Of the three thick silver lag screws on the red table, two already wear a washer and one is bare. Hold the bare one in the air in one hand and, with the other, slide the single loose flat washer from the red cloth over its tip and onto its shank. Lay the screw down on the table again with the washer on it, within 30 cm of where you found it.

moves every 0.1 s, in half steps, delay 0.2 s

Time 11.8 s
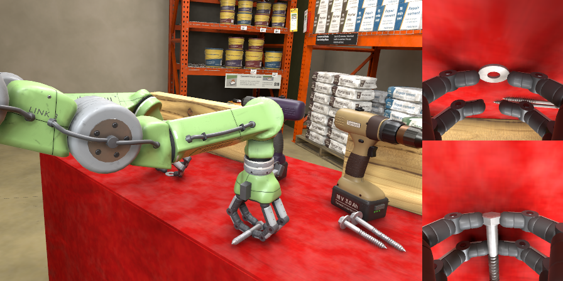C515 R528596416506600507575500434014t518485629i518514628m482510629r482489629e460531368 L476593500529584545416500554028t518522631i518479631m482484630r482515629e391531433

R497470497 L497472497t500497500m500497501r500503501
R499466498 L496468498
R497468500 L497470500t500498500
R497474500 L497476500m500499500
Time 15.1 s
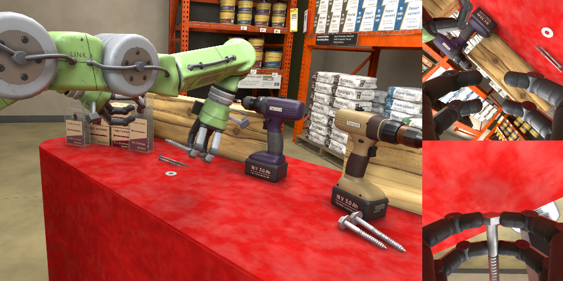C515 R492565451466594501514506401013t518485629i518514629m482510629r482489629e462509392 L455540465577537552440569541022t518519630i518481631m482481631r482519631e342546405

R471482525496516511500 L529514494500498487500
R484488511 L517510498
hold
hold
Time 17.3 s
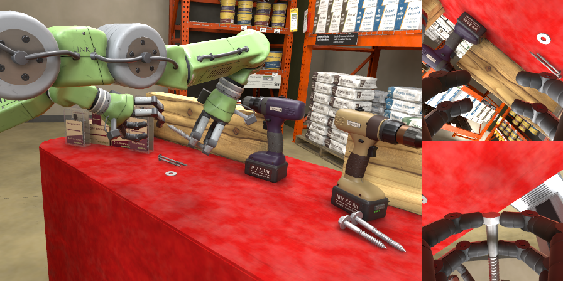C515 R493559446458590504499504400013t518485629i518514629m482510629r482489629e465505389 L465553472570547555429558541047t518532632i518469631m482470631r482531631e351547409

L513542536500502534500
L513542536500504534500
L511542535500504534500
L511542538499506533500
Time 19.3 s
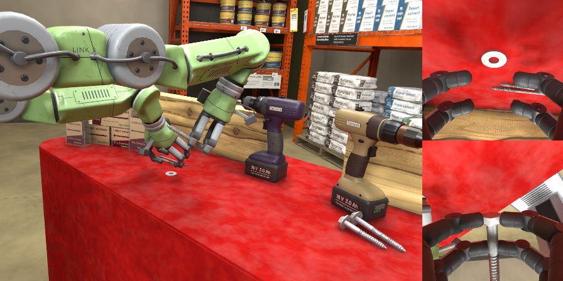C515 R493559446458590504499504400013t518485629i518514629m482511629r482490629e465505389 L474585498528584547414500550042t518528630i518471630m482471630r482529630e389531431

L498524501503500500500
L497512497t500502501m500498501r500502501
hold
hold
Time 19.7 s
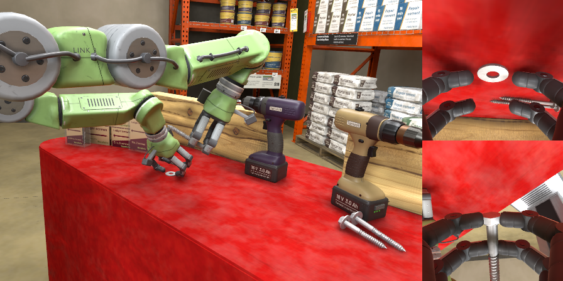C515 R493559446458590504499504400013t518485629i518514629m482511629r482490629e465505389 L476593501527584548413500550039t518528631i518472630m482472630r482528630e391531433

L497502500
Lt500497500i500502501m500503500r500497500
Lt500494500i500504501m500505500r500495500
hold
Li500505500m500505500r500495500
Rm500479486 Li500505500m500505500r500495500
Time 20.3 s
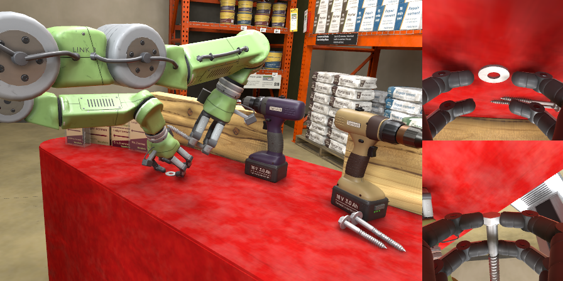C515 R493559446457590504499504400013t518485629i518514629m482511629r482490629e465505389 L476593501528584548414500550036t518526631i518473630m482474631r482526631e391531433

Lt500499500
Lt500498500i500504501m500503500r500497500
Lt500500499i500503499m500504498r500496498
Lt500494497i500512495m500511494r500488494
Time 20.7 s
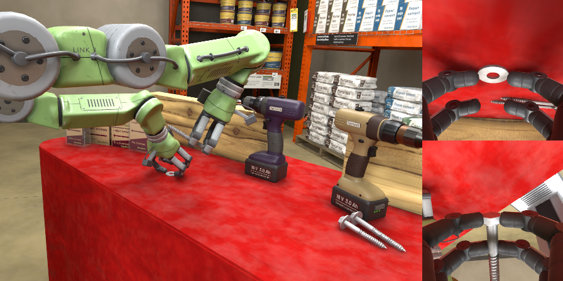C515 R493559446457590504499504400013t518485629i518514629m482511629r482490629e465505389 L476593501528584548414500550028t518522630i518478630m482479631r482521631e391531433

Lt500489494i500519490m500518490r500482490
Lt500489495i500517492m500514493r500486493
Lt500488495i500518492m500508498r500493498
Lt500491497i500514495m500500503r500500503
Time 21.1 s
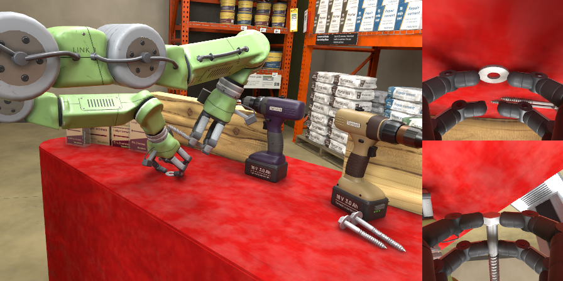C515 R493559446457590504499504400013t518485629i518514629m482511629r482490629e465505389 L476593501528584548414500550028t518522630i518479630m482489626r482510626e391531433

Lt500493497i500511496m500497503r500503503
Lt500495498i500509497m500495503r500505503
R497498500 L497500500t500497499i500507498m500494503r500506503
L497496500t500498499i500505498m500494502r500506502
L497488500i500505499m500495502r500505502
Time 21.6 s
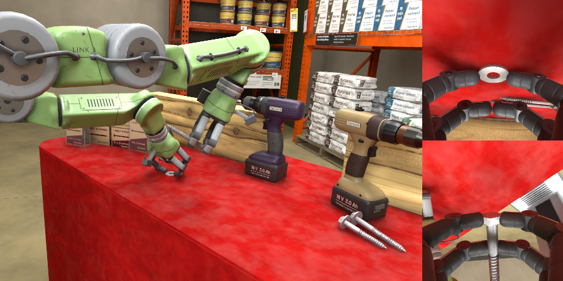C515 R493559446457590504499504400013t518485629i518514629m482511629r482490629e465505389 L476593501527584548414500550027t518522631i518479631m482491627r482509627e391531433

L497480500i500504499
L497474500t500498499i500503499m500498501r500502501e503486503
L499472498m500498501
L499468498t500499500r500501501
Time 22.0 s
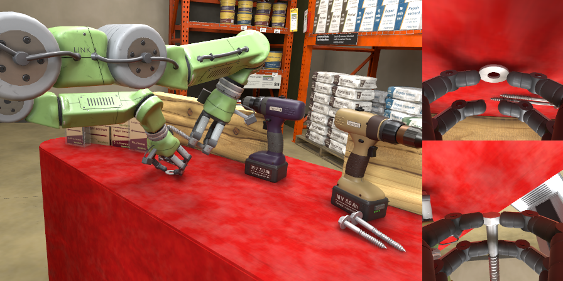C515 R493559447457590504499504400013t518485629i518514629m482511629r482490629e465505389 L476592501527584548414500550027t518522631i518479631m482486629r482514629e391531433

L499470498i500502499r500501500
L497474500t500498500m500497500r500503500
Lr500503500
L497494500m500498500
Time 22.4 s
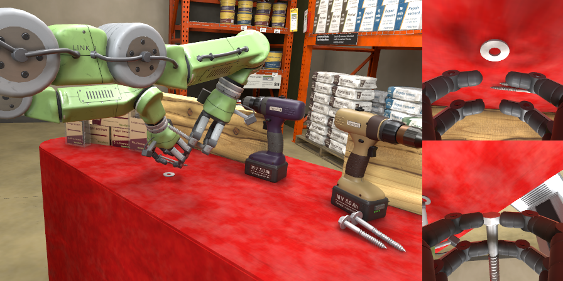C515 R493559446458590504499504400013t518485629i518514629m482511629r482490629e465505389 L476586501527584548414500550023t518521631i518482630m482483630r482516630e391529433

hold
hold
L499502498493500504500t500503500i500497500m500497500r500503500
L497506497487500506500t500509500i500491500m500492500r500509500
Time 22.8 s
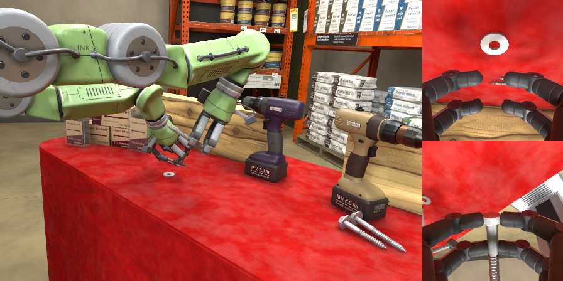C515 R493559446457590504499504400013t518485629i518514629m482511629r482490629e465505389 L476584501527584548414500550021t518519630i518481630m482481630r482519630e391529433

L497508497482500510500t500510501i500490500m500491500r500509500
L496512498478502514500
L496512498475502514500t500503500
L496514498475500514500
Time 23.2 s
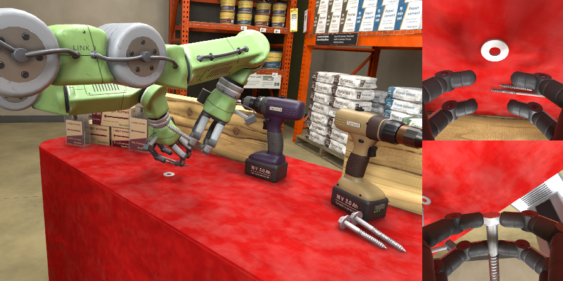C515 R493559446458590504499504400013t518485629i518514629m482511629r482490629e465505389 L476586500524588541414500550035t518526631i518475630m482475630r482525630e394525435

L497520497476500512500r500501500
Re503496503 L496524498479500510500e538460538
L495524497487500506500
L495522497
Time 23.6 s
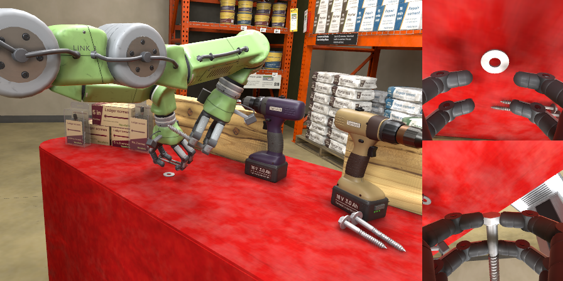C515 R493559447458590504499504400013t518485629i518514629m482511629r482490629e465505389 L475590500515596525414500551042t518529631i518471630m482472630r482528630e402515443

L496514498
L495512497
hold
hold
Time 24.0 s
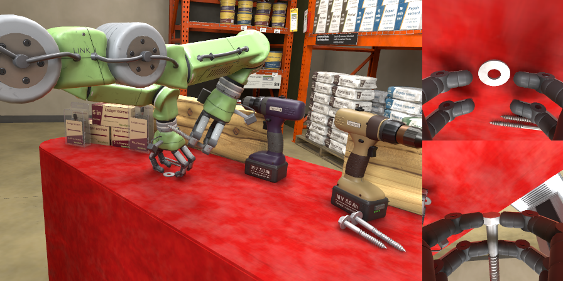C515 R493559447458590504499504400013t518485629i518514629m482511629r482490629e465504389 L475595500512598519414501551042t518529630i518471630m482472630r482529630e405513447

Lt500499500
Li500500501
Lt500497500i500502501m500503500r500497500
L495500497t500495501i500508501m500505500r500495500
Li500505500
Lt500497500i500505500m500505500r500495500
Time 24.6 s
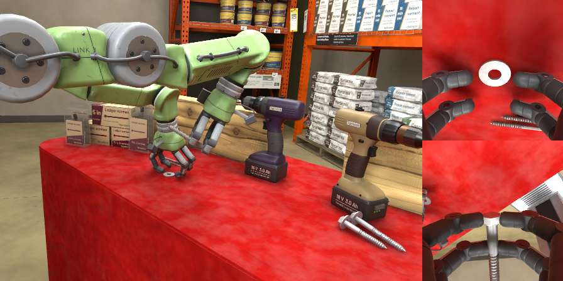C515 R493559446457590504499504400013t518485629i518514629m482511629r482490629e465504389 L475595500512598519414501551040t518528630i518472630m482472630r482528630e405513447

Lt500498500i500505500m500505500r500495500
Lr500495500
Lt500498500
Lt500501500i500501500r500499500
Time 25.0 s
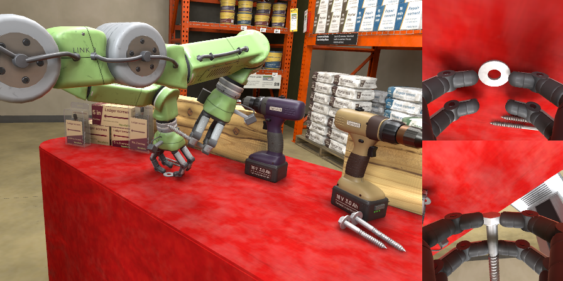C515 R493559446458590504499504400013t518485629i518514629m482511629r482490629e465504389 L475595500512597519414501551029t518523630i518478630m482478630r482522630e405513447

Lt500499499i500504498m500503498r500497498
Lt500498499i500505498m500504498r500496498
Lt500496499i500506498m500506498r500495498
Li500507498r500496499
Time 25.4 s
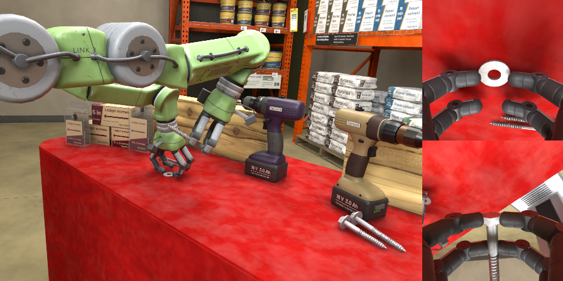C515 R493559446457590504499504400013t518485629i518514629m482511629r482490629e465504389 L475595500512598519414501551027t518523630i518480630m482482630r482518630e405513447

Lt500495499i500508498m500505499r500496499
Lt500494498i500510497m500504499r500496499
hold
Lt500495499i500507498m500499501r500500501
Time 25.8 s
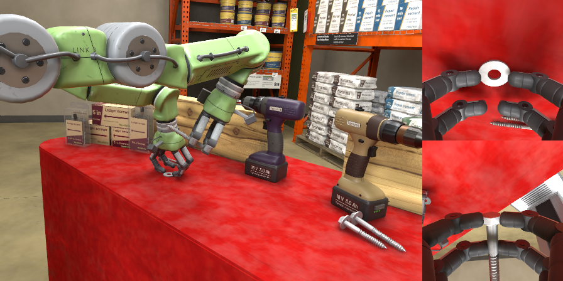C515 R493559446458590504499504400013t518485629i518514629m482511629r482490629e465504389 L475595500512597519414501551027t518523630i518480630m482487628r482514628e405513447

L495494497t500496499i500506498m500497501r500503501
L495488497t500497500i500505499m500496502r500504502
L496480498i500504498
L497474500t500498499m500497501r500503501
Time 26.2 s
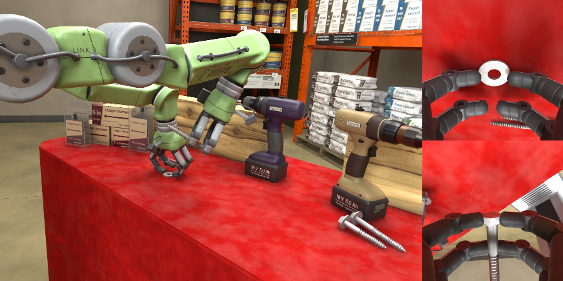C515 R493559446457590504499504400013t518485629i518514629m482511629r482490629e465504389 L475595500512598519414501551027t518522631i518480631m482487628r482513628e405513447

L496470498i500503499m500498501
L496468498
L496470498
L497472497
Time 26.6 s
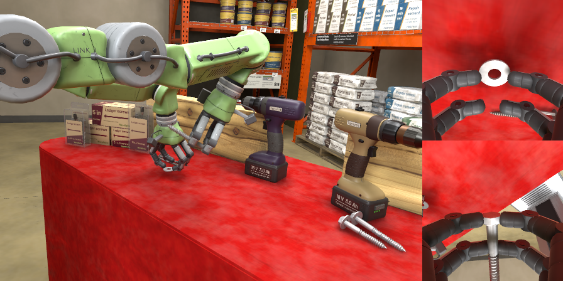C515 R493559447457590504499504400013t518485629i518514629m482511629r482490629e465504389 L475590500512597519414501551027t518523631i518480631m482484630r482516630e404513446

L497484497m500499500
Lt500499499
L496496498r500501501
hold
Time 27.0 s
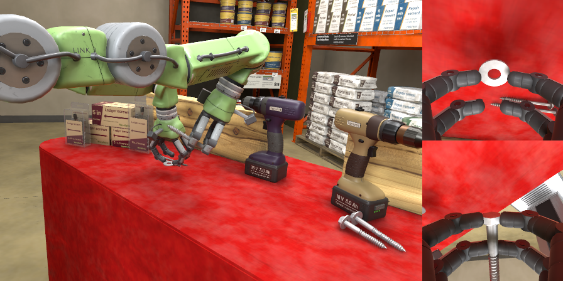C515 R493559447457590504499504400013t518485629i518514629m482511629r482490629e465504389 L475586500512597519414501551027t518523631i518480631m482484630r482517630e403512445

Li500502499e504518502
hold
hold
R499500496t500514492r500521486 L496484480501498492500e479532481
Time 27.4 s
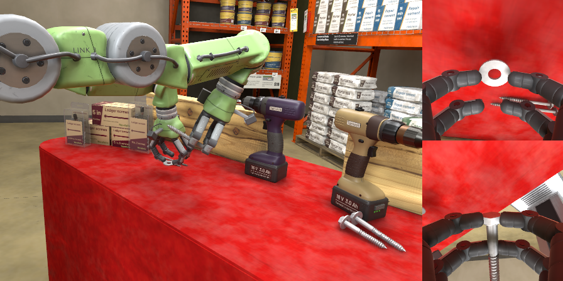C515 R493559447457590504499504400013t518485629i518514629m482511629r482489629e465504389 L475586500512597519414501551027t518523631i518480631m482483630r482517631e403513445

R503500495503498500500 L495468457500494482500e456562464
R505500493504498499500 L491454437501492473500
R506502492506498498500 L492444426501492467500
R508506493506496500500 L491440418500490463500
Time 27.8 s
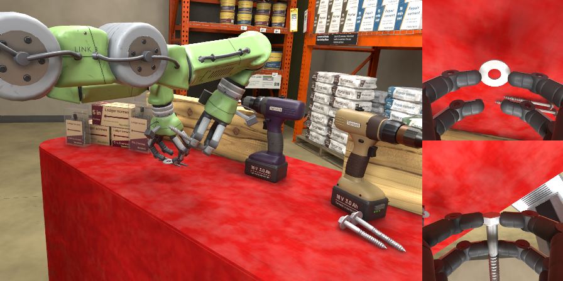C515 R494559446457590505500505400013t518485629i518514629m482511629r482490629e465504389 L475582494520596519413508549027t518523631i518480631m482483630r482517631e398520441

R510506494506496500500 L491440418500490463500
R510504494507498499500 L492442420500490463500
R509504495507498499500 L494442419500490463500
R509504495504496499500 L494440419500490463500
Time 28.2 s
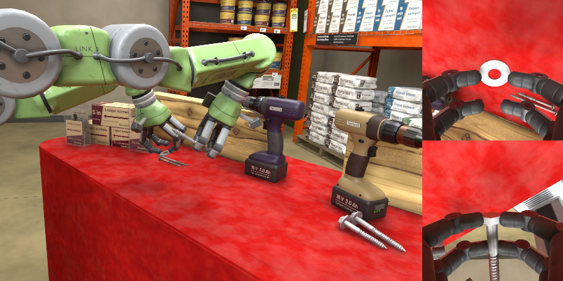C515 R496561446457590507502508400013t518485629i518514629m482511629r482490629e467505388 L474571480539589522414527543027t518523631i518480631m482483630r482517631e384533429

R508504493504496499500 L494440419500490463500
R508504493506498500500 L495442420499490462500
R509506495507498499500 L495442420499490462500
R510504494506496498500 L495444420500490463500i500503499
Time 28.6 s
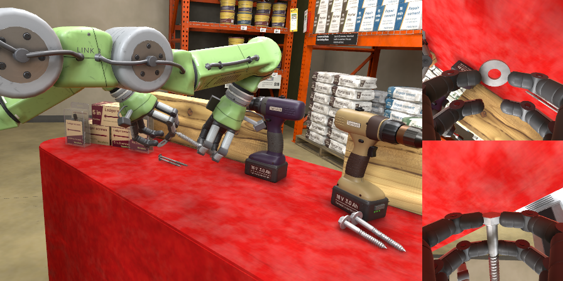C515 R499562445457590509504512401013t518485629i518514629m482511629r482490629e468506387 L474558464560576526421549537027t518523631i518480631m482483630r482517631e371541418

R508506493504496499500 L499448425501490465500
R509504495504498499500 L516468442500490466500
R509504495506498500500 L533490461500492469500
R507502496506498500500 L538506483500494476500
